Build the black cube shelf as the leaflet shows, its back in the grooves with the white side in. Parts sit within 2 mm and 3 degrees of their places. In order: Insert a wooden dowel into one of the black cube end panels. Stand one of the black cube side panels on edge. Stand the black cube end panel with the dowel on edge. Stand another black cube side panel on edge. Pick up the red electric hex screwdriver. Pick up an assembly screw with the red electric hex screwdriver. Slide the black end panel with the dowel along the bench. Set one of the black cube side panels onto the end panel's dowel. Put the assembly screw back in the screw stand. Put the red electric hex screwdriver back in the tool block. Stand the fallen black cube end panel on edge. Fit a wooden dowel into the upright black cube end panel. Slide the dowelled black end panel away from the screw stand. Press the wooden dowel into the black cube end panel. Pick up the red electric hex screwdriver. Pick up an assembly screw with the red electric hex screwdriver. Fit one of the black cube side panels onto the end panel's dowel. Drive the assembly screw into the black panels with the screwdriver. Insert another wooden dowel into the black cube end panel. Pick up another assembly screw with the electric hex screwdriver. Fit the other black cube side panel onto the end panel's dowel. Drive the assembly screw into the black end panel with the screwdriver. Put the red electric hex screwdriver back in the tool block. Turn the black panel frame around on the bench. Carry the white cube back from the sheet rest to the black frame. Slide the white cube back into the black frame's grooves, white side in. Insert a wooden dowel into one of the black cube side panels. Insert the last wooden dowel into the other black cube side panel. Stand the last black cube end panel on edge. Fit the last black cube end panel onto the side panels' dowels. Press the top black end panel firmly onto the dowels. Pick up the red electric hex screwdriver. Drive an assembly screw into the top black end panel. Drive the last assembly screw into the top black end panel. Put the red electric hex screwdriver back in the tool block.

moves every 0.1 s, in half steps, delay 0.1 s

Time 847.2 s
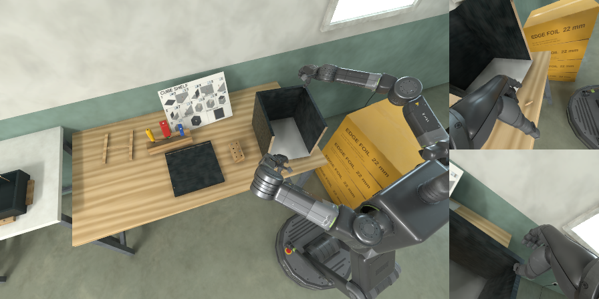C560 R604733495496598520475480595047t515516625i521578625m504578625r488578621l472580609e680681422 L577800393522597485445499416072t515512623i515394624m506457574r490459566l479461559e536698329

B501492504
hold
hold
hold
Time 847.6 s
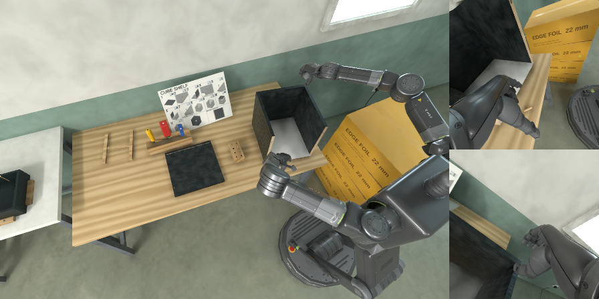C560 R604733496496598520474480594047t515516625i521578625m504578625r488578621l472580609e683681425 L580800394522596486447500415072t515512623i515394624m506457574r490459566l479461559e540698330

hold
hold
hold
hold
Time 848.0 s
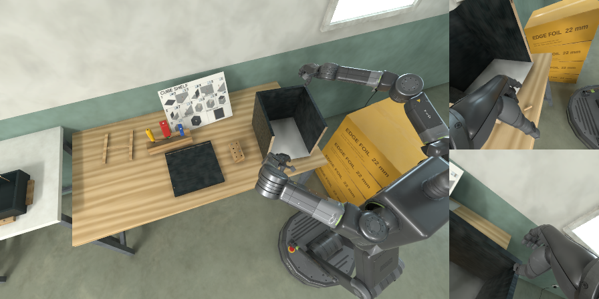C560 R604733496496598520474480594047t515516625i521578625m504578625r488578621l472580609e683681426 L580800394522596486447500415072t515512623i515394624m506457574r490459566l479461559e540698330

hold
L500500500t500498501i500501500
R503502497 L496508512t500492502i500506502
R503508497 L491516524t500487501i500511501
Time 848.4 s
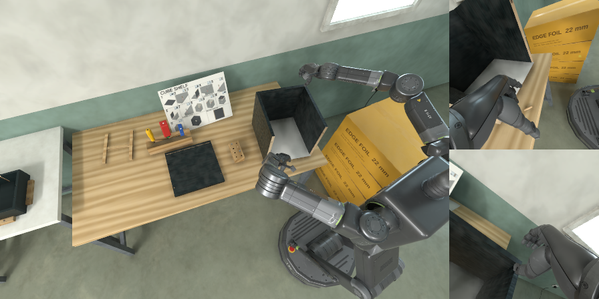C560 R604733496496598520474480594047t515516625i521578625m504578625r488578621l472580609e683681426 L580800394522596486447500415071t515512623i515395624m506457574r490459566l479461559e540698330

R504512498 L488522531t500488500i500515499e509538515
R503512500 L488520531502498501500t500491497i500512495e507540511
L492514519t500492492i500511488e505528507
Lt501488484i501512484
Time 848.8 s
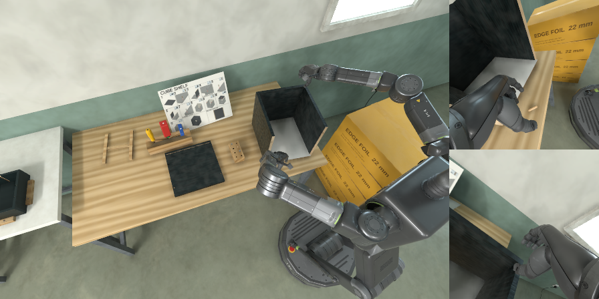C560 R604735496496598520474480594047t515516625i521578625m504578625r488578621l472580609e683682426 L578804400522596486447500415048t515497624i515411623m506457574r490459566l479461559e541704333

Lt501490485i501511488
R503496497 Lt501490490i501510495
Lt501489496i501510499
Lt501489499i501507500
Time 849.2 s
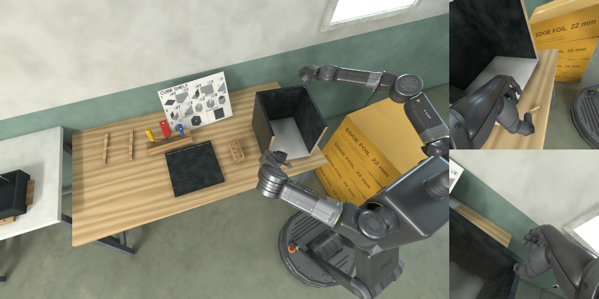C560 R604736496496598520474480594047t515516625i521578625m504578625r488578621l472580609e683682426 L577805401522597486447500415027t516483607i516426608m506457574r490459566l479461559e542705333

Lt501491500i501505500
Lt500499501i500501500
Lt499503499i500504499m500500498r500500498l500500499
Lt500503500i500502500m500499500r500500499l500500501
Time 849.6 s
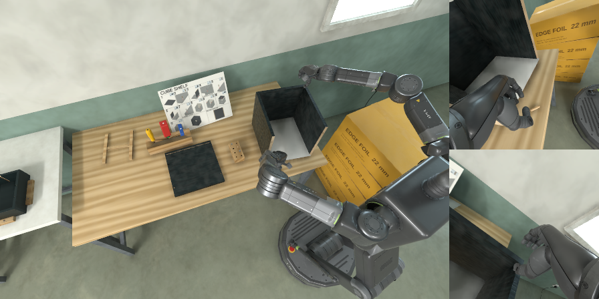C560 R604736496496598520474480594047t515516625i521578625m504578625r488578621l472580609e683682426 L577805401522597486447500415012t517472607i518434608m506457574r490459566l479461559e542705333

Lt500497499l500500501
Lt501496500m500500501r500500501
Lt500499500i500501500
Lt500499499i500503499m500500498r500500499l500500498
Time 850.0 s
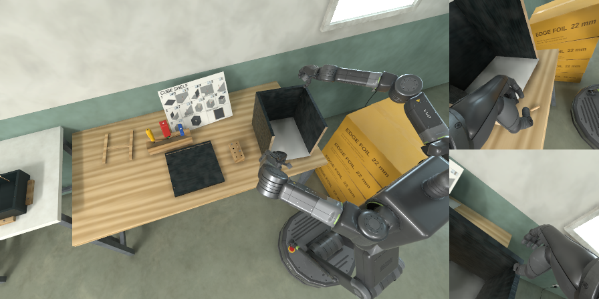C560 R604736496496598520474480594047t515516625i521578625m504578625r488578621l472580609e683682426 L577805401522597486447500415011t517472606i518436608m506456574r490460566l479461560e542705333

Lt500499500i500501500m500499500r499500500l500500499
Lt500498499i500502499m500500499r500500499l500500499
Lt500499501i500499501m500500501r500500501l500500501
Li500499500
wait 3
L501506498
L503516497
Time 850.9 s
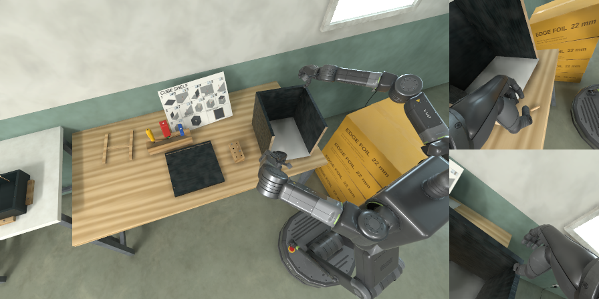C560 R604736496496598520474480594047t515516625i521578625m504578625r488578621l472580609e683682426 L577805401522597486447500415009t517470607i518436607m506456574r490460566l478461560e542705333

L504530498
L504536498
L504540498
L505540497
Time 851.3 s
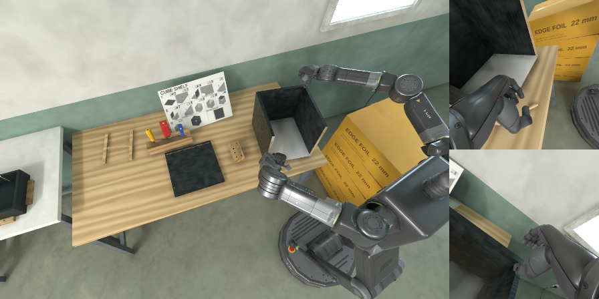C560 R604736496496598520474480594047t515516625i521578625m504578625r488578621l472580609e683682426 L577811400522597486447500415009t517470607i518436607m506456574r490460566l478461560e542710334

L506538499500502500500
L504532498
L503526500
L501520498
